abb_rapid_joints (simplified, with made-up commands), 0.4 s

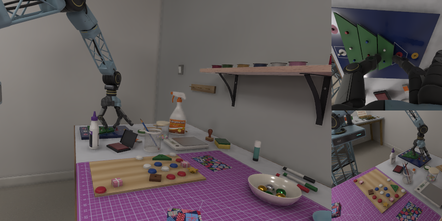R joints -42 56 0 82 0 42 46, 635 520 50, 0 -1 -100, 100 -7 0, 28, tips 0 -27 176, 30 125 157, 0 25 179, -30 121 160. Torso joints 520. Camera 329 -695 344, 48 86 -15, 88 -48 7
MoveAbsJ [-42.3,56.0,-0.2,82.4,0.1,42.0,45.9], v10, fine, tool0;
g_MoveTo 28.3;
Set_thumb [0.0,-26.9,175.6];
Set_index [30.3,125.0,156.7];
Set_middle [0.0,24.7,178.5];
Set_ring [-30.3,121.0,160.4];
Set_torso [519.6];

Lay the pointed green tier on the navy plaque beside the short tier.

MoveAbsJ [-40.5,52.0,-1.2,83.8,1.2,44.5,47.1], v150, fine, tool0;
g_MoveTo 28.6;
Set_thumb [0.0,-27.8,176.6];
Set_index [30.3,124.9,156.7];
Set_middle [0.0,24.4,178.6];
Set_ring [-30.3,125.0,157.1];
